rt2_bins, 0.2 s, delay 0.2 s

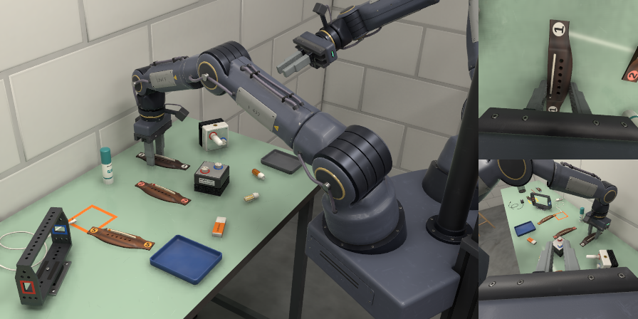R 481 49 273, 0 92 -39, 100 0 0, 16. L 662 326 12, -1 -1 -100, -55 83 0, 37. Base. Camera -560 831 788, 73 -46 -51, -52 -85 2

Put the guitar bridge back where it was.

0 128 128 128 128 128 128 219 128 128 129 128 128 128 121 128 128 128
